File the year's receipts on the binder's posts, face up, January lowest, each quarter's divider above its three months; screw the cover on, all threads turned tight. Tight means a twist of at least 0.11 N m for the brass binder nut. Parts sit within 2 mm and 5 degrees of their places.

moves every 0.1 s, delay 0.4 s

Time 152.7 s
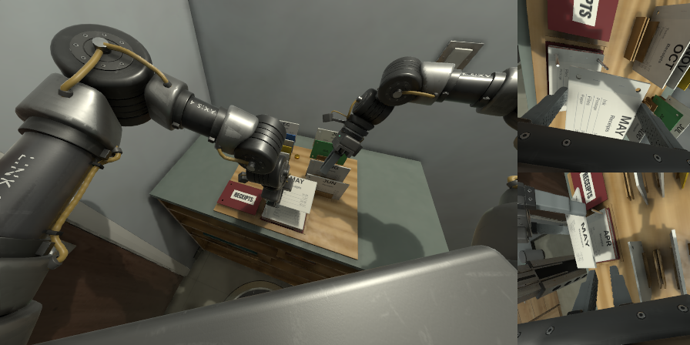C550 R556611340458587474530540586020e631538314 L520623330525592530531463588104e449530316

R521512500515500495500 L498510495488500505500
R514508500510500496500 L499506497493500503500
R507504500505500498500 L499502498497500501500
R502501500502500499500
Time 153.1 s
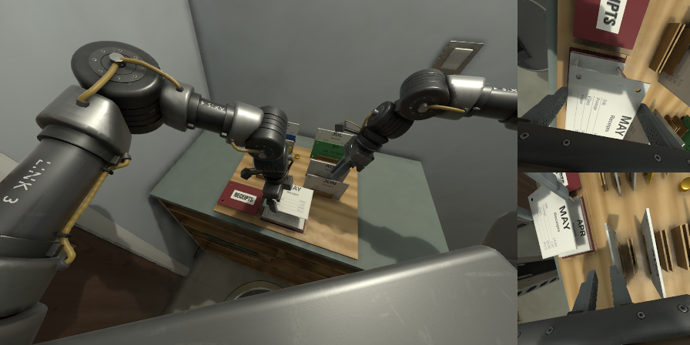C550 R566618340466594498533514594020e640541305 L519629327517598505533490594104e453535317

hold
hold
hold
R500501500 L500501500
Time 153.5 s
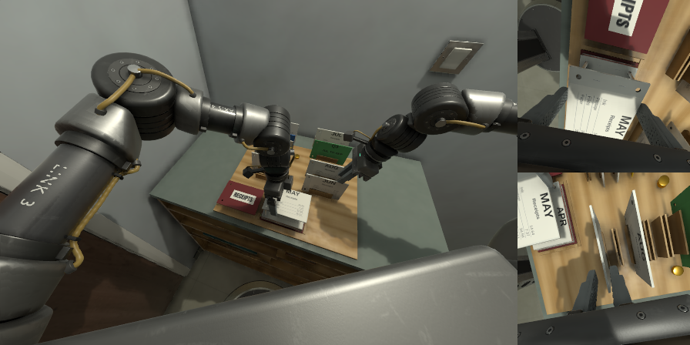C550 R571620340470595510533501594020e642542301 L518632326513599496533500594104e454537317

R500503500 L500502500
R499506500 L500506500
R500509500 L500509500
R500511500 L500514500
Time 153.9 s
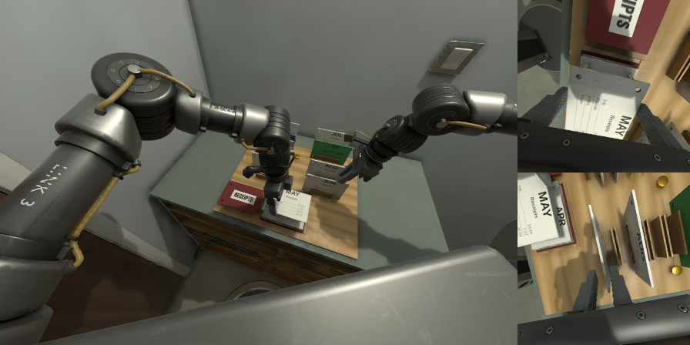C550 R572620340471595510533500594020e643543301 L518632326513599496533500594104e454537317

R500512500 L500518500
R500512499 L500522500
R500511499e498501502 L500523500
R500509500 L499518500
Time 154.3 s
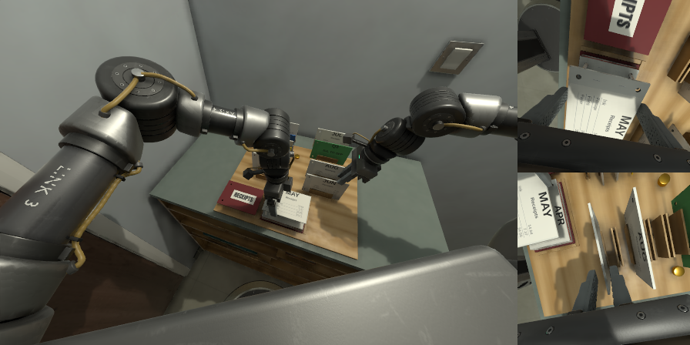C550 R572623341471595510533500594020e643544302 L519634326513599496533500594104e455539317

R500507500 L499511499
R500504500
R500502500
hold
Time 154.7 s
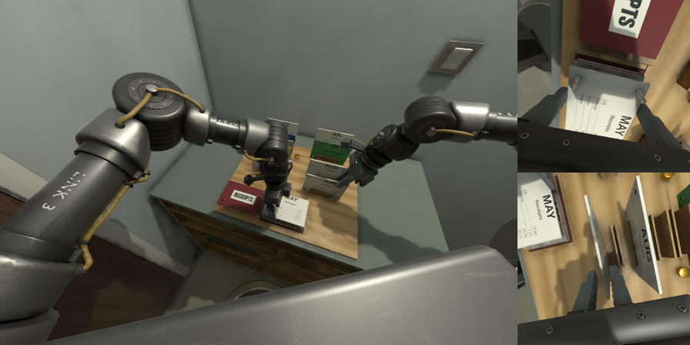C550 R572628340471595510533500594020e642545302 L518642326513599496533500594104e456544317

L500500500
R499499500500500500480 L500500500500500500510
hold
hold
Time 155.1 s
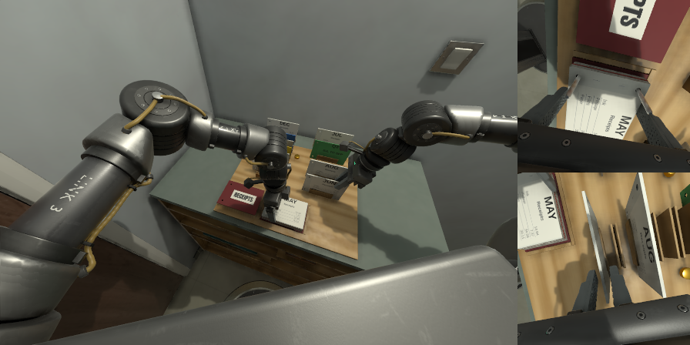C550 R572630341471595510533500594020e642545303 L518645326513599496533500594104e456547317

R500500499
hold
hold
hold
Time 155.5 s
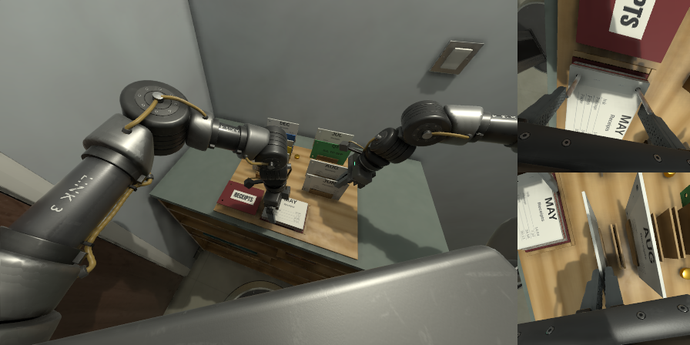C550 R572630341471595510533500594004e642545303 L518645326513599496533500594110e456547317

R500493500 L500486500502500499500
R500484500 L500472501505500498500
R500468500 L501460502510500496500
R499458499 L501457502515500495500
R496461499498500500500 L501462503518500494500
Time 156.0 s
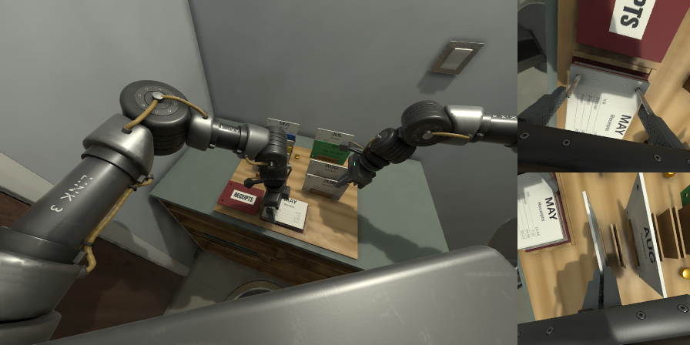C550 R572630340471595510533500594003e642545303 L518645326513599496533500594110e456547317

R491473498495500502500 L501472503519500493500e492475496
R483485498489500504500 L502478504519500493500
R477492497485500505500 L502479505519500493500
R473495496482500506500e481493523 L502478504519500493500
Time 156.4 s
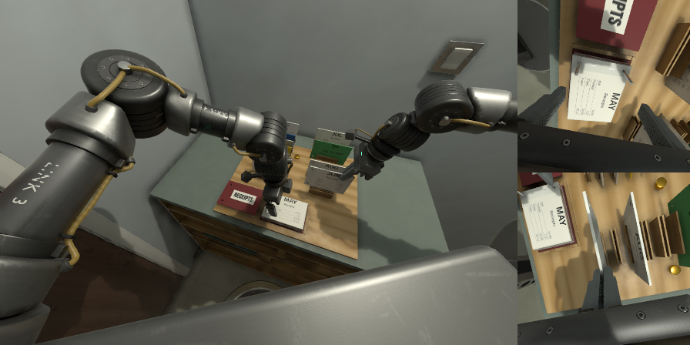C550 R571615340470595509533501594003e643540301 L519628327520597515532479592110e450533317

R471496495481500507500e480495523 L501478503519500493500
R470495494481500507500e479498523 L501478502518500493500
R471496494481500507500e480502522 L502479502517500494500
R471496494481500507500e481504521 L502485502513500496500
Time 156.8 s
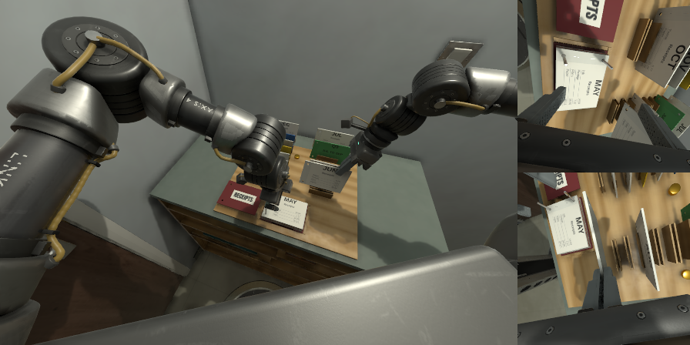C550 R563611339464593491532521592003e637537308 L520619328529587540529452583110e449525315

R472497494481500507500 L501490501509501497500
R471497494481500507500
R472498495482501507500 L499499500
R479498496487501505500
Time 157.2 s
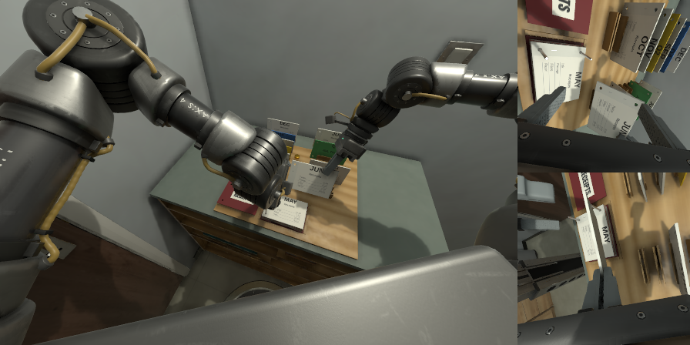C550 R553609337457585470530545584003e630536315 L520611329535574557525434571110e452521313

R488498497492500503500
R495499498
R499500499499500501500
R500500499
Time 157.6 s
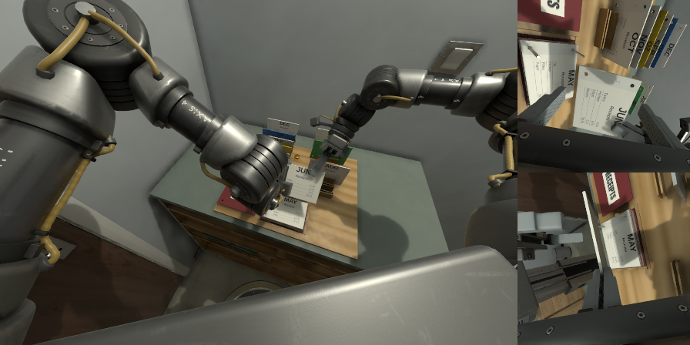C550 R542608335450571450525567570003e622540323 L520609329537570561524429567110e454520312

hold
hold
L501502502
L502504505
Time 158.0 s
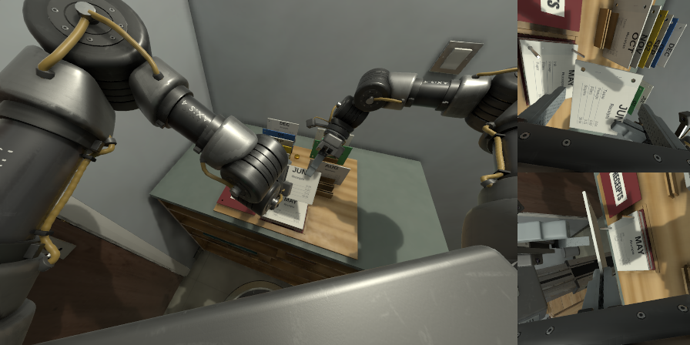C550 R540608334448567447523571566003e619542325 L520609329537570561524429567110e454520312

L503509509500499500500
L503512511
L503511510
L502507507
hold
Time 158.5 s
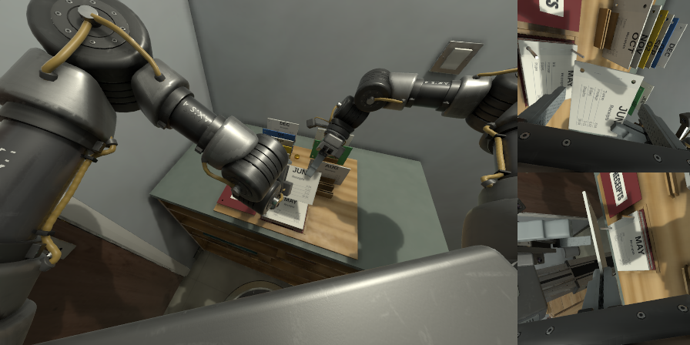C550 R540608334448567447523571567003e620542325 L521610330537570561524429567110e454521313

hold
hold
L500500500500500500487
L500500500
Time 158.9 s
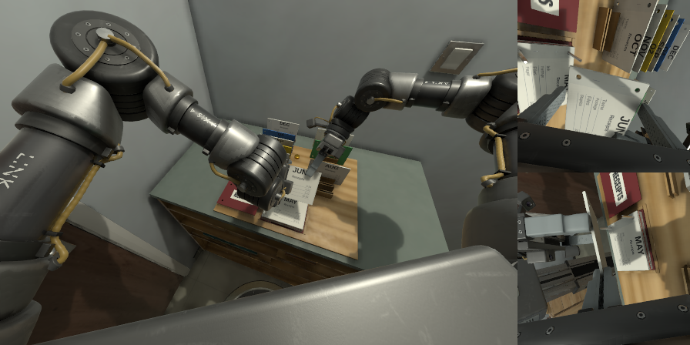C550 R540608334448567447523571567003e620542325 L522614334536570561523430567110e453526314

hold
hold
hold
hold
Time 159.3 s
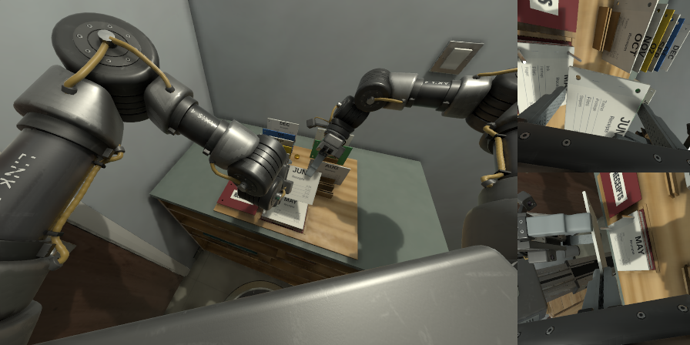C550 R540608334448567447523571567003e620542325 L522615334536570561523429567110e453526314

hold
L500499500500500500490
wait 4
R499500500500500500517
hold
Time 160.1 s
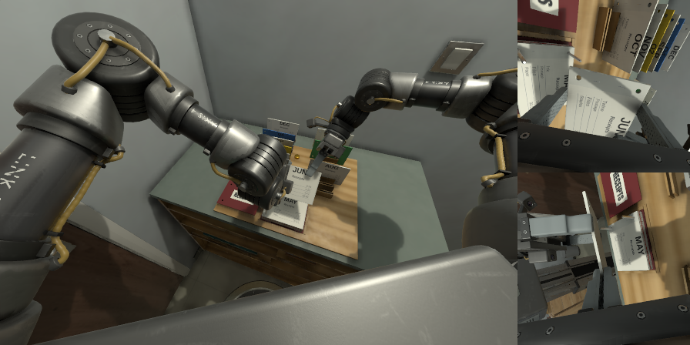C550 R540608334448567447523571566003e620542325 L522615334536570561523430567104e453526314

hold
hold
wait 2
R501498501
R502495504 L499500499499500500500
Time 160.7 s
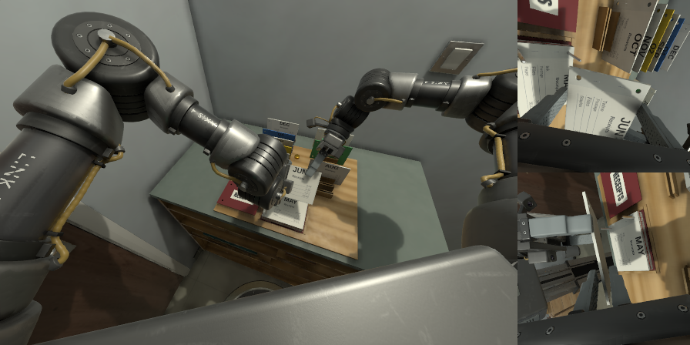C550 R539608334448567447523571566020e620542325 L522614334536570561523430567104e453526314

R502492513502500499500 L499503498496500501500
R501489524506500498500 L498507497492500503500
R497493533511501498500 L497511496488500505500
R493502537515501497500e486488507 L496513494484500506500
R490509538518501497500e486491507 L497514492482500506500
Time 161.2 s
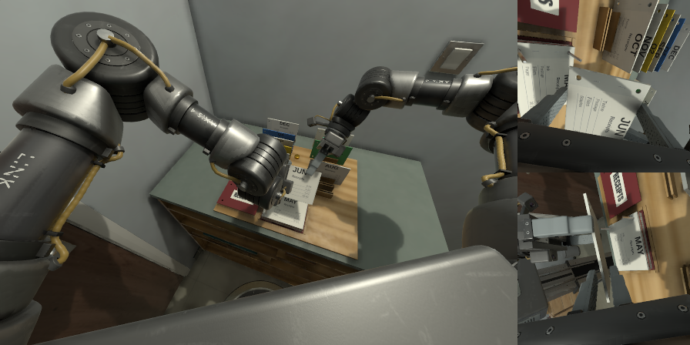C550 R540607335448567447523571567020e619542325 L522615334536571560523430568104e453526314

R488512538519502497500e488494506 L497514492481500506500
R488513538520502497500 L497515493481500506500
R488513538520502496500 L497515493481500507500
R488513538520502496500 L496515492482500507500
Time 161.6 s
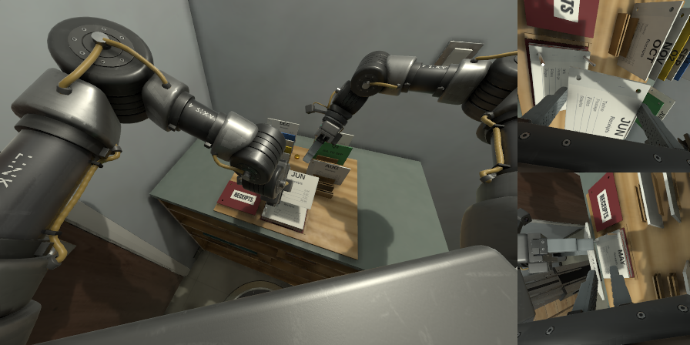C550 R538606351450578462526556579020e613536328 L521620332530585544528449581104e450528315

R488513537520502496500 L496515492482500506500
R488512537520502497500 L497514492482500506500
R488511537520501497500 L497512493484500506500
R490509531517501497500 L498509495488500504500
